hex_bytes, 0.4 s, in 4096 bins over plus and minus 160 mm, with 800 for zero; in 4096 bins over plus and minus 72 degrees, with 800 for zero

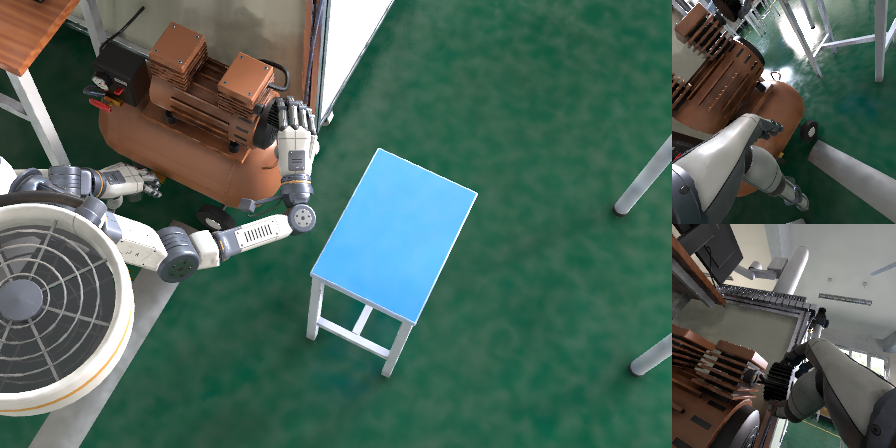R -16 1588 946, -18 33 93, 11 -93 35, 53, tips 14 12 124, 21 80 125, 4 81 125, -13 75 121, -28 76 109. L -330 1766 822, 0 100 0, -83 1 -56, 96, tips 15 12 123, 21 -106 124, 4 -106 125, -13 -107 122, -28 -104 102. Camera 2099, 6 91 41, 100 -6 0

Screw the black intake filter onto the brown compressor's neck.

8497CA86678B8618149A48147FC7F5800800800800800800800800800800800800800800800800800800000800800800800800800800800800800800800800800800
